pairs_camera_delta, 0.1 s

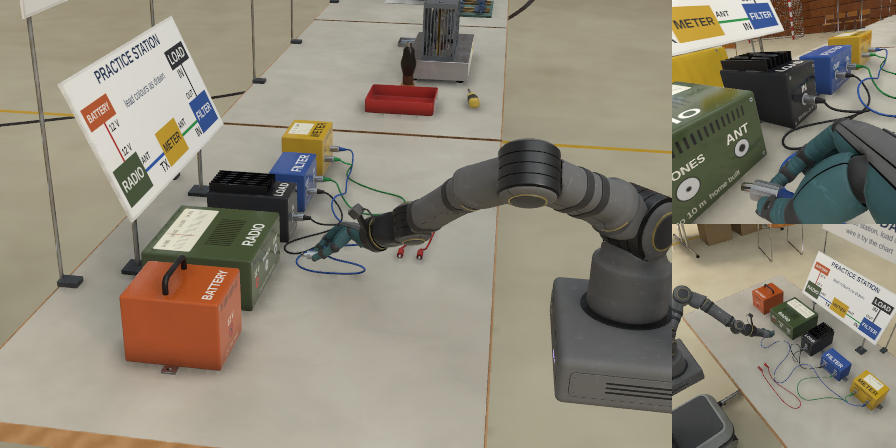R -35 56 1752, -80 58 18, -9 -40 91, 3, tips 14 28 104, 13 50 105, 6 38 53. Base. Camera 821, 1 -91 -41

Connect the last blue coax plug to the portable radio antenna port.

position x=-16 y=-10 z=+39 rotation rx=+0.4 ry=+9.6 rz=+4.1 grip=-3 thumb thumb_x=+3 thumb_y=+22 thumb_z=-9 index index_x=+4 index_y=-22 index_z=-10 middle middle_x=+0 middle_y=+0 middle_z=+1 | base forward=+0 left=+0 turn_left=+0.0
